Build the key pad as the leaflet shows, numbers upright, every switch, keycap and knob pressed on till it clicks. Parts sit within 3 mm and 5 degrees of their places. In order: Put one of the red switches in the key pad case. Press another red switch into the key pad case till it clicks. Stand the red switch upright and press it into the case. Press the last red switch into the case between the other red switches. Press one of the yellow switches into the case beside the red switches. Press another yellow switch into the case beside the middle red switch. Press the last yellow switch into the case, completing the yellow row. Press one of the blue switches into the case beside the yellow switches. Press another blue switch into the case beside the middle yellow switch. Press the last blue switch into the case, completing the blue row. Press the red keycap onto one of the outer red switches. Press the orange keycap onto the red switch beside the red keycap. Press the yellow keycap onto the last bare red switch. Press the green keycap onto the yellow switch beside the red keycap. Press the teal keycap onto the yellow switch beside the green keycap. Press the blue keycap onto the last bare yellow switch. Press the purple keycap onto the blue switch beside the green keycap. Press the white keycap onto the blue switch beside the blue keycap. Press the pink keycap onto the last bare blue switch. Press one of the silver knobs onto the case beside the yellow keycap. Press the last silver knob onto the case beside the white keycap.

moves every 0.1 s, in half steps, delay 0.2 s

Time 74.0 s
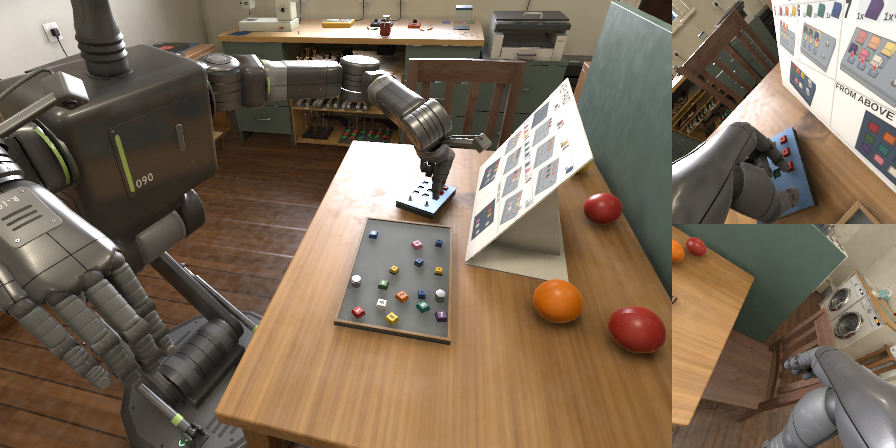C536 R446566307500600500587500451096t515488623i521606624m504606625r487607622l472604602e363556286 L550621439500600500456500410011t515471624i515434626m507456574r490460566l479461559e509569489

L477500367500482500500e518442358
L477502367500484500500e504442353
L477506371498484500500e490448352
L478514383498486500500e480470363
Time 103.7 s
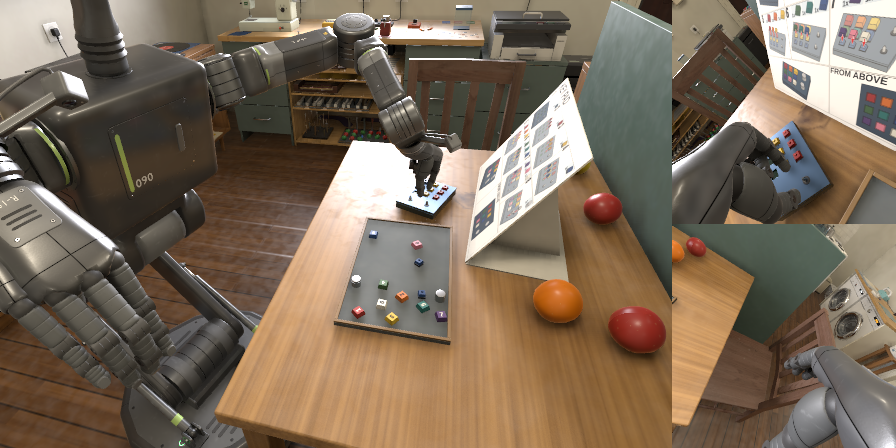C536 R446566308500600500587500451096t515488623i521606624m504606625r487607622l472604602e363556286 L543620442500600500436500423012t515472625i515435625m506457574r490460566l479461559e507550492

L471504370498510500500e524498382
L471506376498510500500e514500387
L474514388500510500500
L477520407500508500500
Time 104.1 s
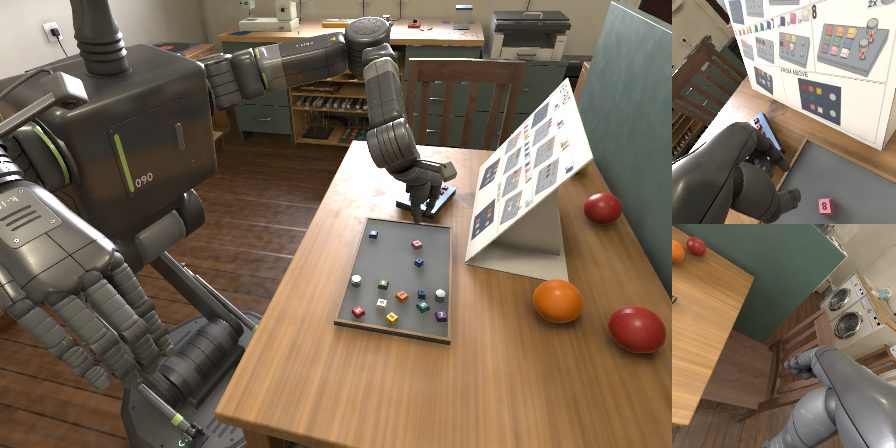C536 R445567307500600500587500451096t515488623i521606624m504606625r487607622l472604602e363556286 L537621416500600500431500428011t515472625i515435625m506457574r490460566l479461559e512550470

L486530443498506500500
L494532472498504500500
L500524496
hold
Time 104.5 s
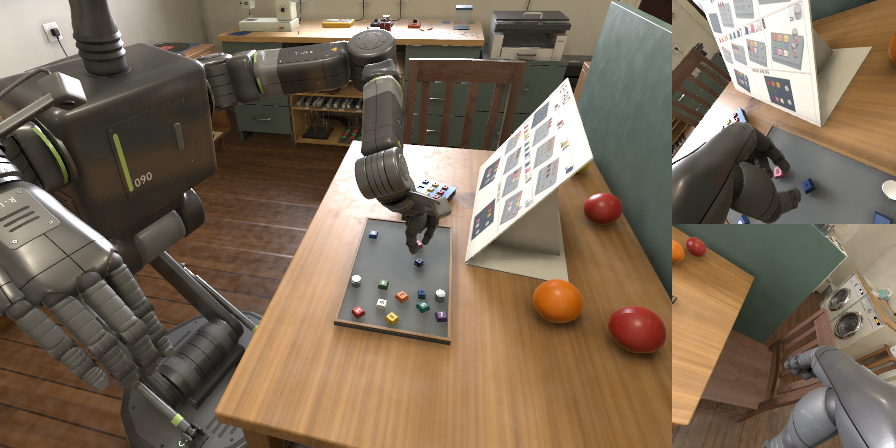C536 R445567307500600500587500451096t515488623i521606624m504606625r487607622l472604602e363556286 L533626400500600500427500432011t515472625i515435625m506457574r490460566l479461559e512554457

hold
hold
hold
hold
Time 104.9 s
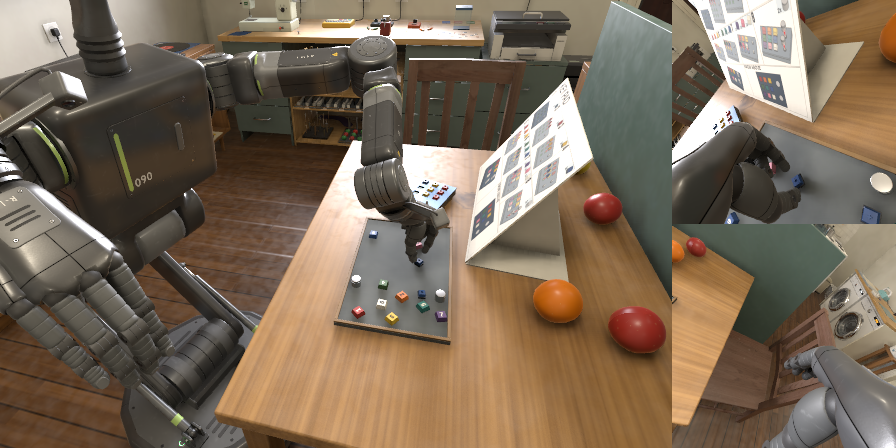C536 R445567307500600500587500451096t515488623i521606624m504606625r487607622l472604602e363555286 L533628400500600500427500432011t515472625i515435625m506457574r490460566l479461559e512554457

L500498504
hold
L498498504
hold
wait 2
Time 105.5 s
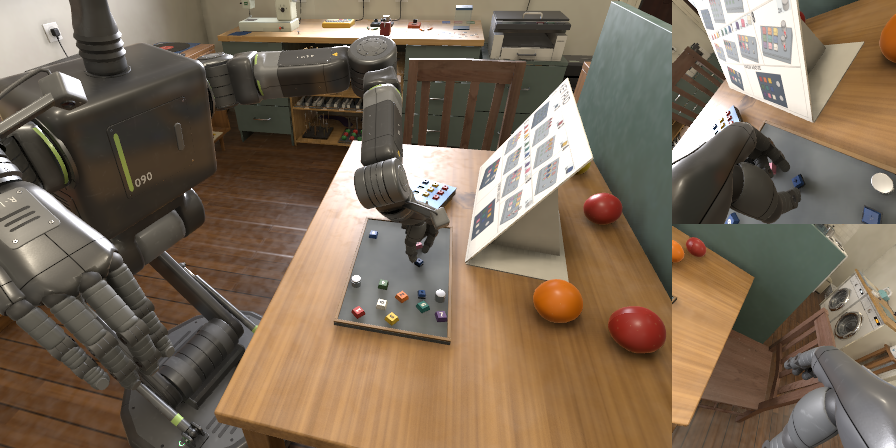C536 R445567307500600500587500451096t515488623i521606624m504606625r487607622l472604602e363556286 L533628400500600500427500432011t515472625i515435625m506457574r490460566l479461559e512554457

L500506504
L502514504
L500522504
L500520502t500496500i500502500
L498514502t500494500i500505500
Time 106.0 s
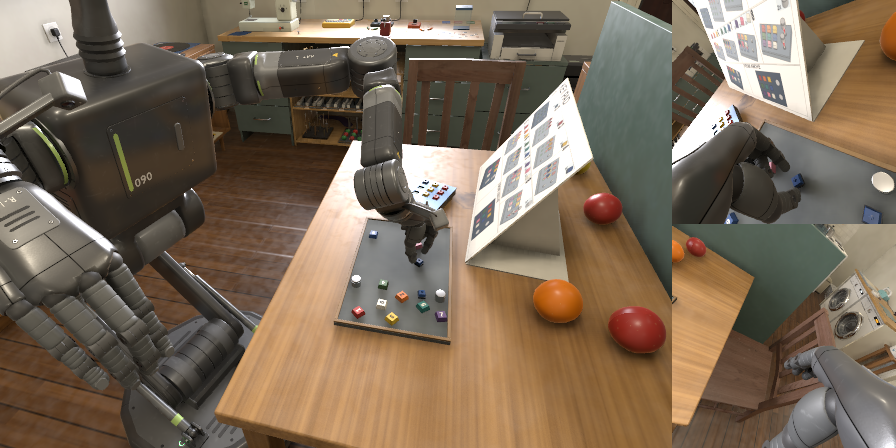C536 R445567307500600500587500451096t515488623i521606624m504606625r487607622l472604602e363556286 L533630400500600500427500432011t515472625i515435625m506457574r490460566l479461559e512556457

Lt500494500m500500501
Lt500494500i500505500
Lt500495500i501505500
Li501505500
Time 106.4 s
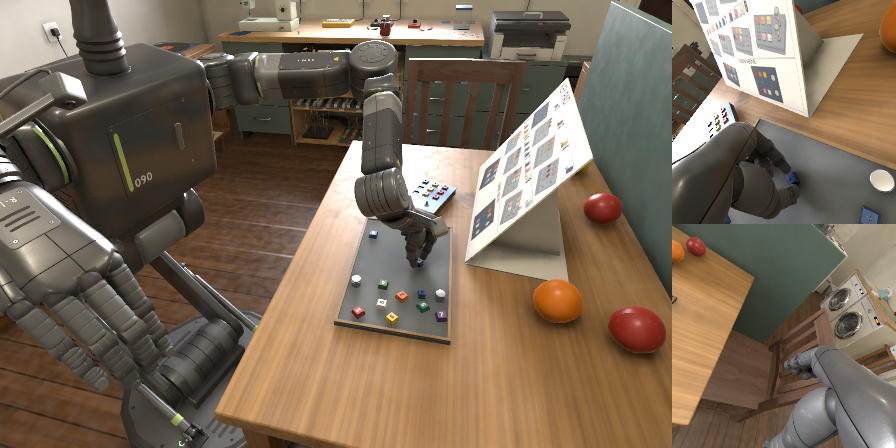C536 R445567307500600500587500451096t515488623i521606624m504606625r487607622l472604602e363556286 L533633400500600500427500432003t515466625i516439625m506457574r490460566l479461559e512557457

Lt500498499i500502499m500500499
Lm500500498r500500499l500500499
L500498502
L500496502m500500498r500500498l500500498
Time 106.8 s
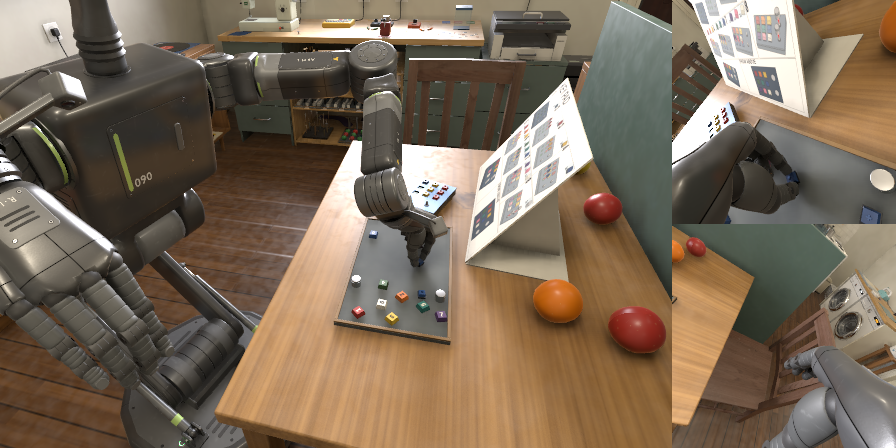C536 R445567307500600500587500451096t515488623i521606624m504606625r487607622l472604602e363556286 L533632400500600500427500432001t515465625i516441626m506457574r490460566l479461559e512557457

L500490502
L500478502500498500500e500482500
L501466510
L505462536500496500500
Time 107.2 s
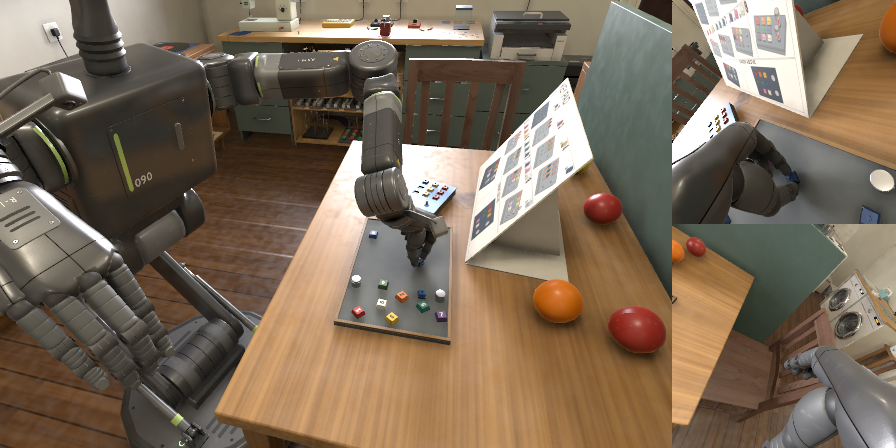C536 R445567307500600500587500451096t515488623i521606624m504606625r487607622l472604602e363556286 L533632400500600500427500432002t515465625i516441625m506456572r491460564l478461558e512556457

L511464569500494500500
L517472603500492500500
L521480623500490500500e490486611
L523488633500490500500e482488616
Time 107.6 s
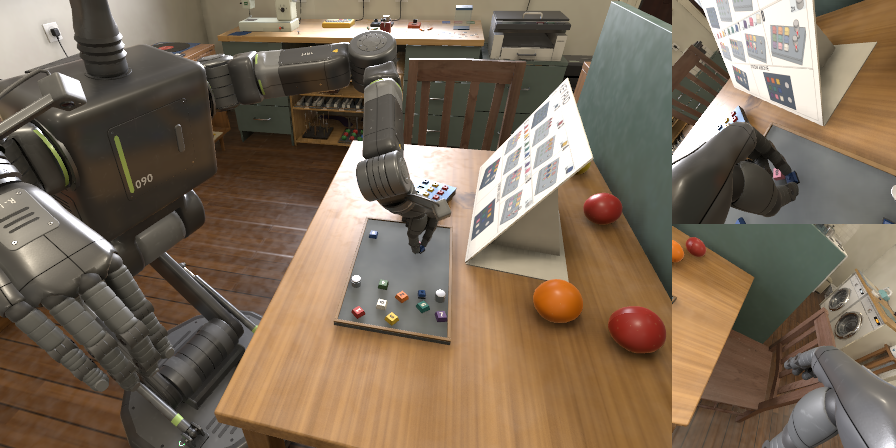C536 R445567307500600500587500451096t515488623i521606624m504606625r487607622l472604602e363556286 L535625408500600500429500430002t515465625i516441625m506456572r491460564l478461557e512552468

L524494635500490500500e474494618
L521498633500490500500e466500619
L522498635500490500500
L521498633500490500500
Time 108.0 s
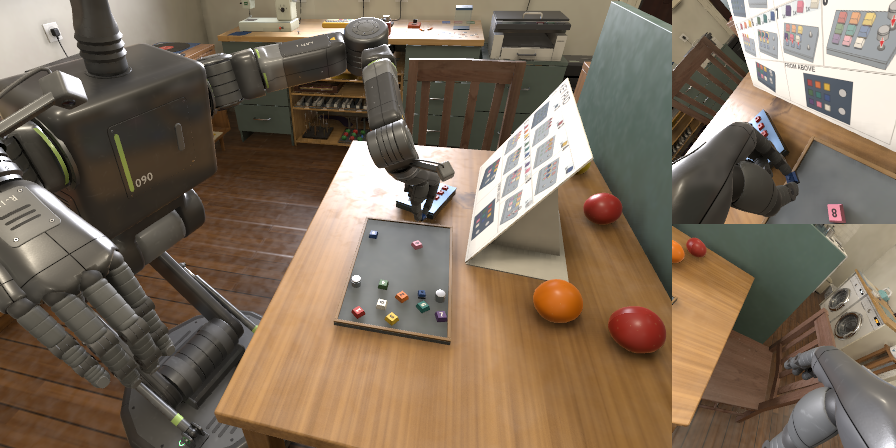C536 R445567308500600500587500451096t515488623i521606624m504606625r487607622l472604602e363556286 L539623433500600500433500425002t515465625i516441625m506456572r491460564l478461557e508551491

L521500631500490500500
L518502619502490500500
L515506599502492500500
L511516565
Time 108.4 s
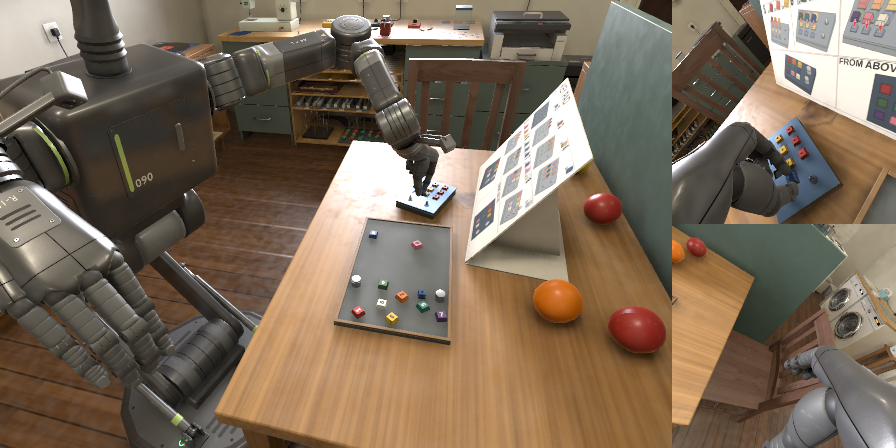C536 R445566308500600500587500451096t515488623i521606624m504606625r487607622l472604602e363556286 L544623458500600499438499421002t515465625i516441625m506456572r491460564l478461557e498554510

L504522534500498500500e487504517
L501518510
hold
hold
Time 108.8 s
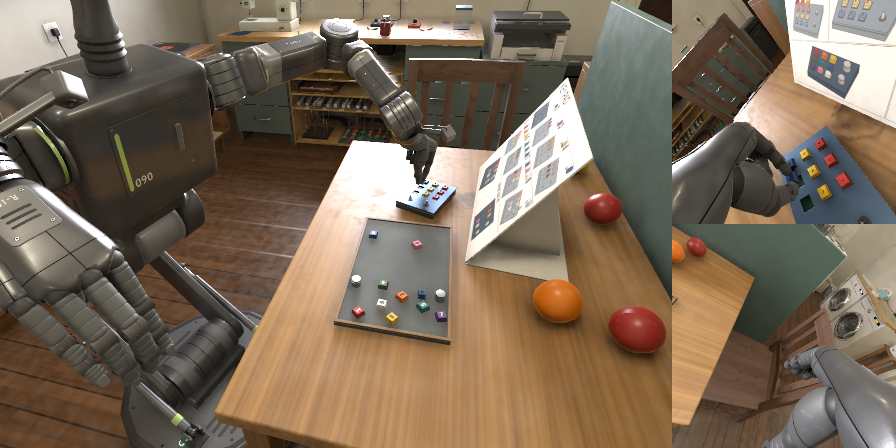C536 R446566308500600500587500451096t515488623i521606624m504606625r487607622l472604602e363556286 L545627470500600500441499419002t515465625i516441625m506456572r491460564l478461557e494555516

hold
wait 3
L498496498
hold
hold
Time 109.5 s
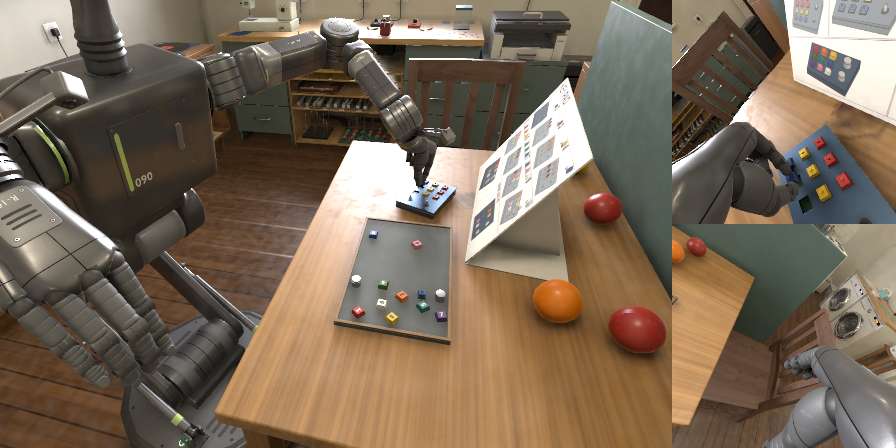C536 R446567308500600500587500451096t515488623i521606624m504606625r487607622l472604602e363556286 L546627469500600500441500419002t515465625i516441625m506456572r491460564l478461557e494555515

hold
L498504500500496500500
L498508500500494500500
L496512500500494500500
L498508500
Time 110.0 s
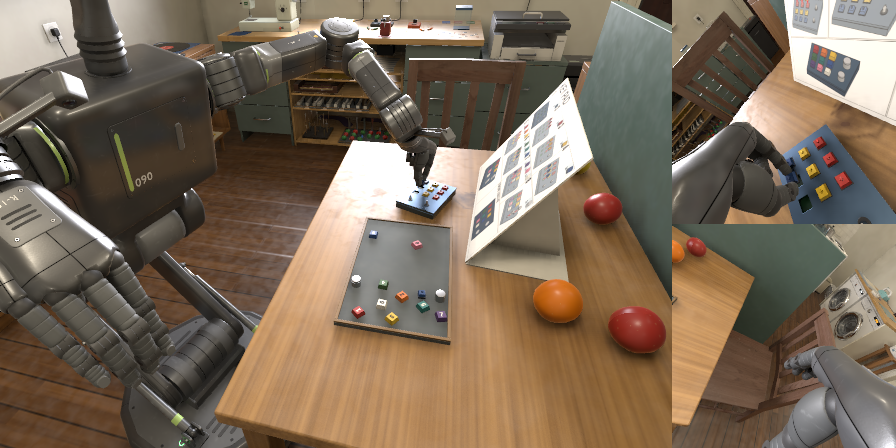C536 R445566308500600500587500451096t515488623i521606624m504606625r487607622l472604602e363556286 L545628469500600500442500419002t515465625i516441625m506456572r491460564l478461557e495555515

L498504500
L500500500
hold
hold
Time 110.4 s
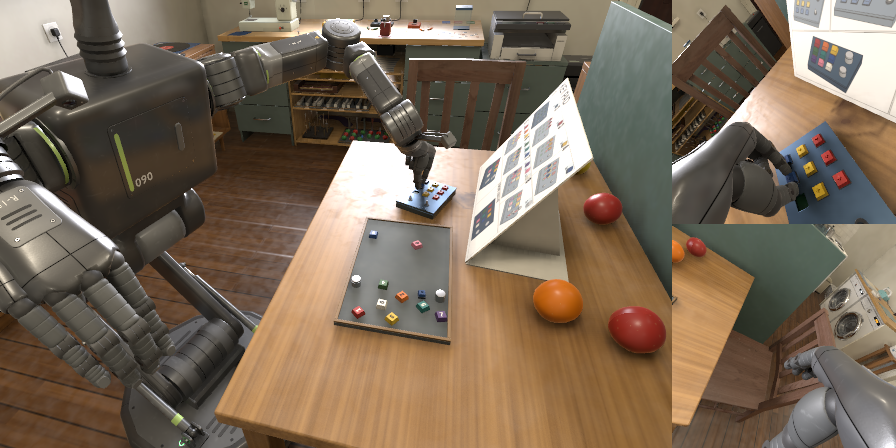C536 R445566308500600500587500451096t515488623i521606624m504606625r487607622l472604602e363556286 L545630469500600500443500418002t515465625i516441625m506456572r491460564l478461557e495556514

Lt500499500i500501500
Lt501500500i500499500
Lt500501500
Lt500502500i500498500
Lt500503500i500497500
Lt500503500i499496500
Lt500503500
Lt500503500i499497500
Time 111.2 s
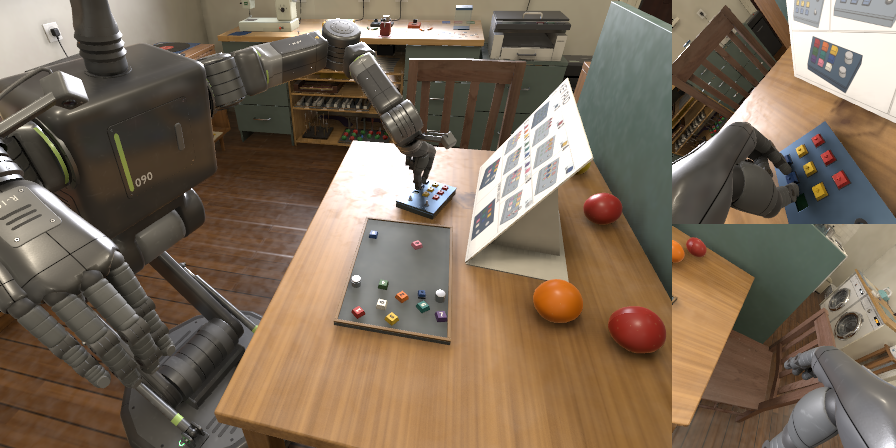C536 R446567308500600500587500451096t515488623i521606624m504606625r487607622l472604602e363556286 L545630469500600500443500418005t515467625i516439625m506456572r491460564l478461557e495556514

L498492502i499497500
L498482502t500501500i499496500
L500478502t500494500i500502501m500500502r499500502l501500502
L502482500
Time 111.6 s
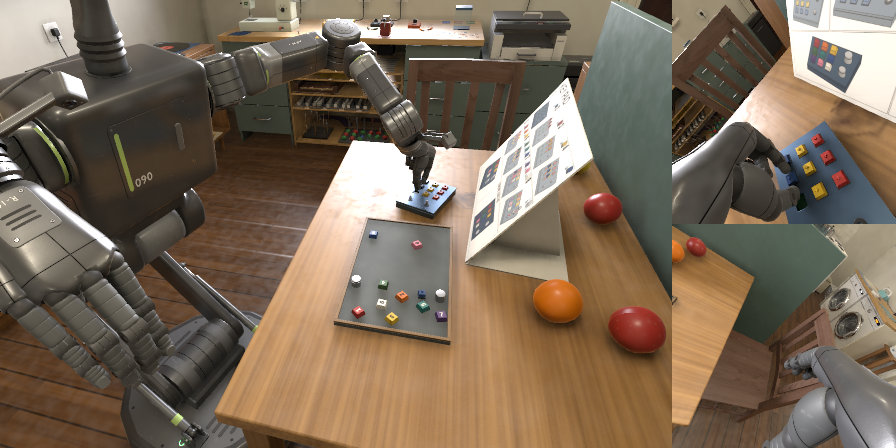C536 R446567308500600500587500451096t515488623i521606624m504606625r487607622l472604602e363556286 L545629469500600500443500418009t515470625i515437625m506456572r491460564l478461557e495555514

Lt500494500r500500502
L500498500t500494500i501507500l500500501
L498502500t500495500i501507500
L498506500t500495500i501507500
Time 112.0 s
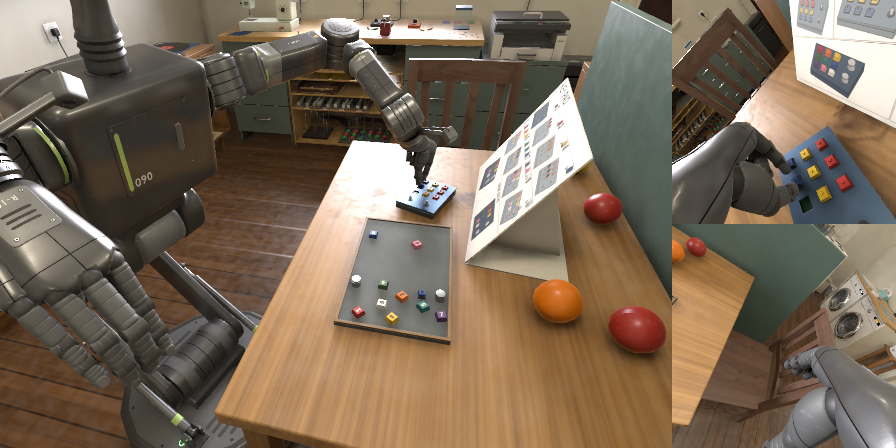C536 R446567308500600500587500451096t515488623i521606624m504606625r487607622l472604602e363556286 L546626469500600500443500418001t515464625i515440626m506456574r490460566l479461559e495555515

L498510502t500497499i501505499
L500514504t500497499i501505499m500500499r500500499l500500499
L500516504t500497499
L500520504m500500498r500499498l500500498
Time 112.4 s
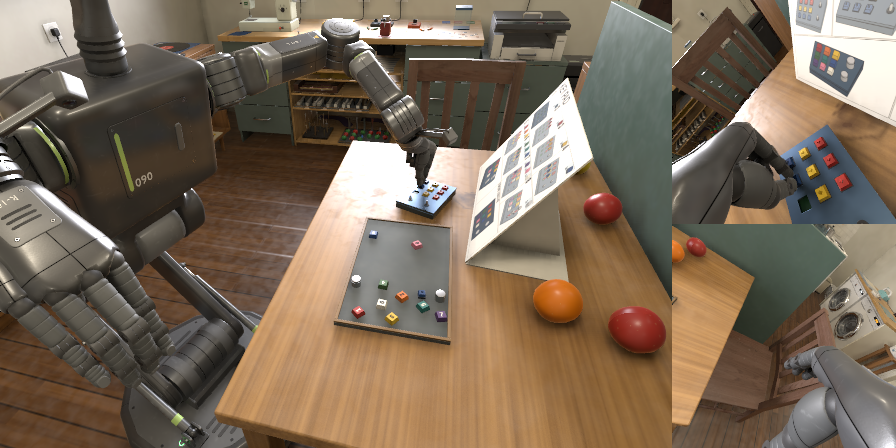C536 R446566308500600500587500451096t515488623i521606624m504606625r487607622l472604602e363556286 L546628469500600500443500418000t515459625i517447626m506456574r490460566l479461560e495556515

L498522504
Lt502496499i500502499
Lt502496499i500503499
hold
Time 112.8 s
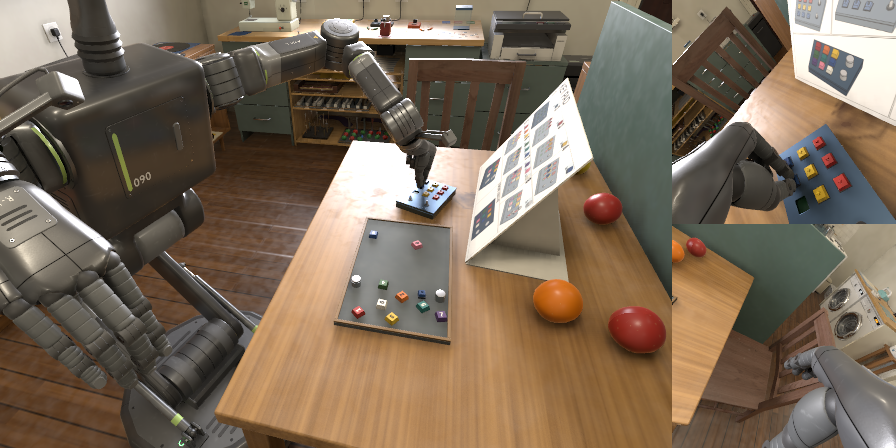C536 R445567307500600500587500451096t515488623i521606624m504606625r487607622l472604602e363556286 L546629469501600499443500418000t514460624i517448626m506456572r490459564l478461558e495556514

hold
L498500504t501498500i500502500
L498482498t501500500i500500499
L497466484500506500500t500501500i500499500
L493456462500512500500t499502500i499497500e507480489
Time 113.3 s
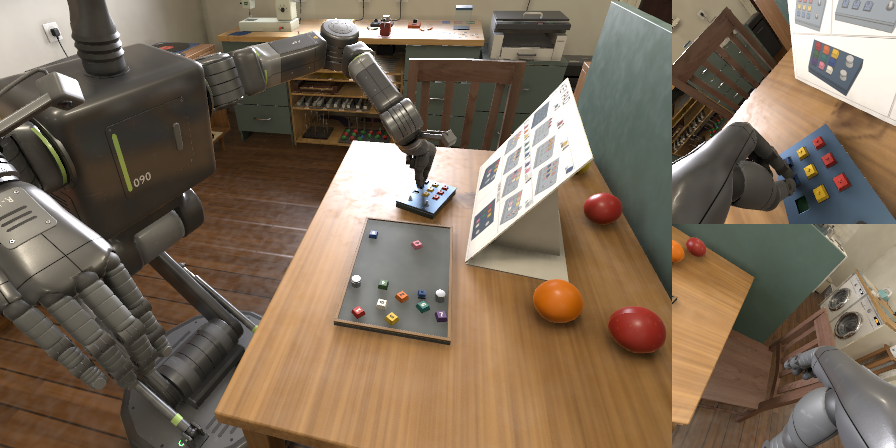C536 R445567307500600500587500451096t515488623i521606624m504606625r487607622l472604602e363556286 L546628469500600500443500418000t514460625i516447626m506456572r490459564l478461558e495556515

L487460427500522500500t500506500i499490501m500500501r500500501l500500501e524476464
L481474395502532500500t501511500i498485501m500500502e536474445
L479486373500538500500i498483501r500500502e543478429
L478492365500540500500t501506500r500501501l501500501e544482419
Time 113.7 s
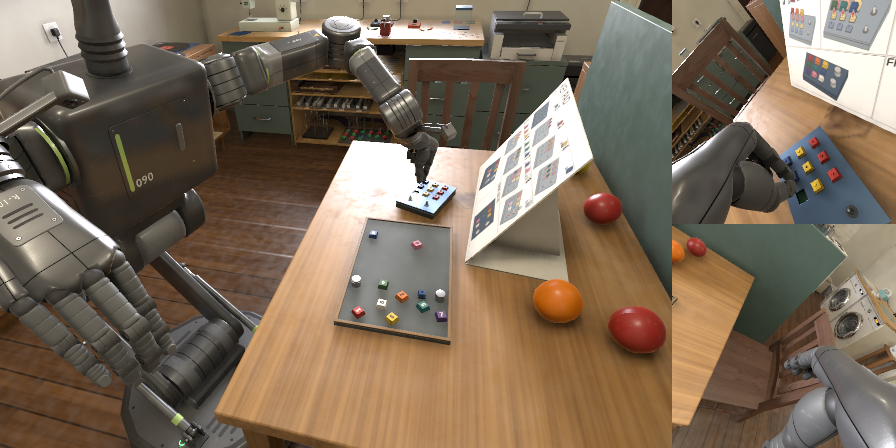C536 R445566308500600500587500451096t515488623i521606624m504606625r487607622l472604602e363556286 L544622460500600500436500423000t514464625i516447626m506456572r490459564l478461558e499552509

L478494363500540500500i500497499e544484407
L476496365500540500500e538486407
L476496365498540500500e531490406
L476496365498540500500e525490404
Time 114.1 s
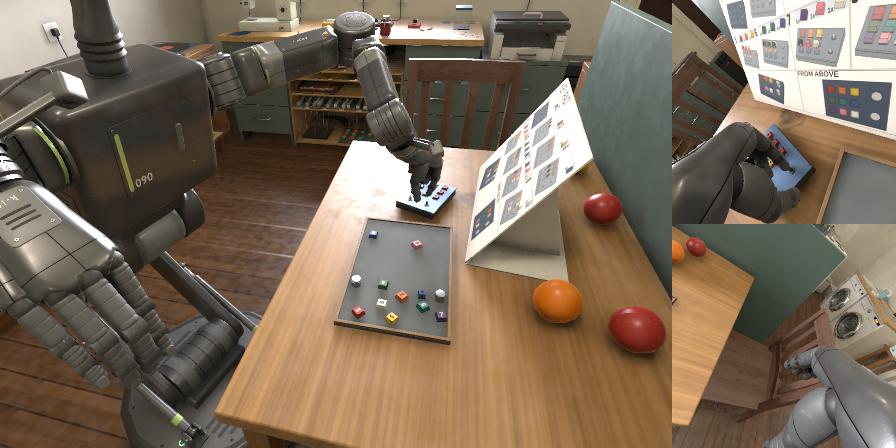C536 R446567308500600500587500451096t515488623i521606624m504606625r487607622l472604602e364556286 L540621435500600501418500443011t515471625i515434626m506456574r490460566l479461559e507549492

L477502367498540500500
L479502367498540500500
L479506367500540500500e511504399
L479508367500538500500e505502399
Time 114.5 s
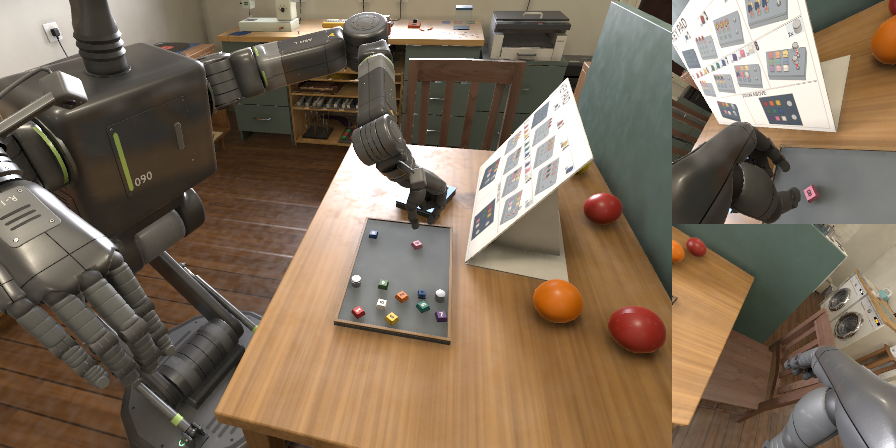C536 R445567307500600500587500451096t515488623i521606624m504606625r487607622l472604602e363555286 L536620409500600500406500466011t515471625i515435626m506456574r490460566l479461559e511548474

L480514383498534498500
L483520403498530498500
L488528441498522500500
L496530470498512500500
